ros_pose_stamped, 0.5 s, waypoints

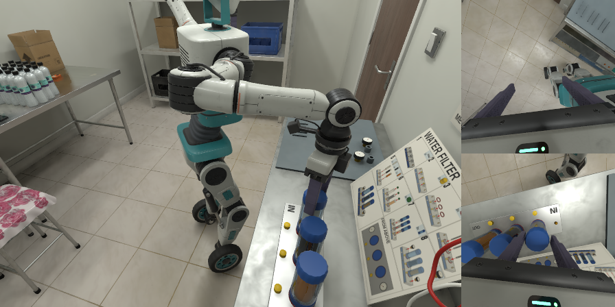R 107 -625 163, -1 0 -100, 86 52 -1, 67. L 223 298 377, 0 0 -100, 0 -100 0, 128. Base. Camera -235 -951 633, 27 76 -59, 93 -36 -3
right_pose: {position: {x: 0.1072, y: -0.6251, z: 0.1626}, orientation: {x: -0.492, y: -0.870, z: 0.005, w: 0.005}}
right_gripper: {position: 0.0673}
left_pose: {position: {x: 0.2231, y: 0.2979, z: 0.3768}, orientation: {x: 1.000, y: 0.000, z: 0.000, w: 0.000}}
left_gripper: {position: 0.1280}
base: {forward: 0.0000, left: 0.0000, turn_left: 0.000}

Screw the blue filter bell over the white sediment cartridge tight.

right_pose: {position: {x: 0.1072, y: -0.6252, z: 0.1625}, orientation: {x: -0.525, y: -0.851, z: 0.005, w: 0.006}}
right_gripper: {position: 0.0476}
left_pose: {position: {x: 0.2228, y: 0.2979, z: 0.3766}, orientation: {x: 1.000, y: 0.000, z: 0.000, w: 0.000}}
